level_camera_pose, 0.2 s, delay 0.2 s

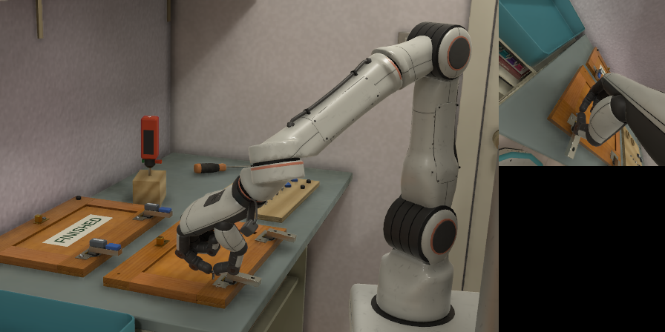R -51 549 1242, 11 94 33, -95 0 32, 0, tips 25 53 154, 26 77 156, 10 63 97, -14 59 86, -30 57 78. Camera 1391, 1 26 96, 100 -3 0
R487637560511594533405500532000t500500500i500500500m500500500r500500500l500500500

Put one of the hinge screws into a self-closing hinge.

R489638559511594533405500532000t500501499i500498499l501500500
